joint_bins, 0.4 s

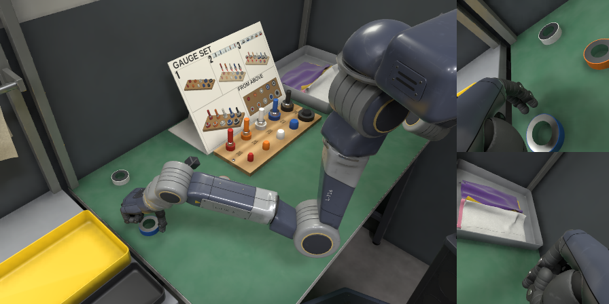R joints -11 37 40 122 -4 -113 -31, 450 -298 1092, 9 0 -100, 100 -4 9, 0, tips 21 44 80, 17 48 124, 6 43 74, -10 40 66, -22 39 60. L joints 90 14 -29 91 21 -68 -23, 314 579 871, 1 1 -100, -78 -63 -2, 70, tips 15 -4 125, 24 -89 125, 7 -89 126, -10 -40 66, -21 -39 60. Torso joints 664. Base. Camera -311 602 1602, 71 -27 -65, -36 -93 0

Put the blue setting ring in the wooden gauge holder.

128 128 128 128 128 128 128 0 128 128 128 128 128 128 128 128 128 128 128 128 128 128 128 128 126 128 124 128 133 126 186 128 128 128 128 128 128 128 128 128 128 128 128 128 128 128 128 128 128 128
